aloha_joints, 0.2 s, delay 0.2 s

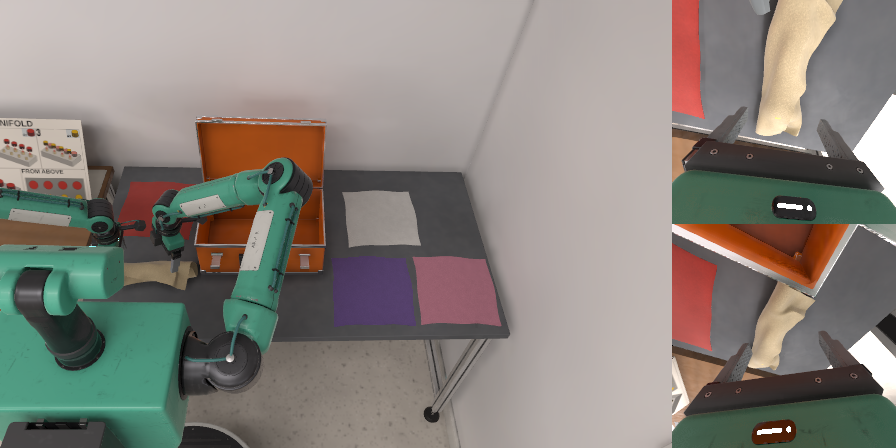R joints 107 15 -125 100 -70 47 -52, 534 16 121, -4 22 -97, -83 -55 -9, 99. L joints 103 33 -126 109 93 -60 -13, 531 157 84, -1 0 -100, -100 -10 1, 103. Torso joints 710. Base. Camera -331 -364 1329, 64 -8 -77, -3 -100 8
[1.806, 0.580, -2.192, 1.901, 1.616, -1.045, -0.228, 0.94, 1.875, 0.254, -2.175, 1.753, -1.214, 0.813, -0.906, 0.90, 0.710, 0.000, 0.000, 0.000]

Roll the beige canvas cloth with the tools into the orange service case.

[1.806, 0.580, -2.192, 1.901, 1.617, -1.045, -0.229, 0.94, 1.867, 0.246, -2.213, 1.747, -1.213, 0.715, -0.633, 0.93, 0.710, 0.000, 0.000, 0.000]
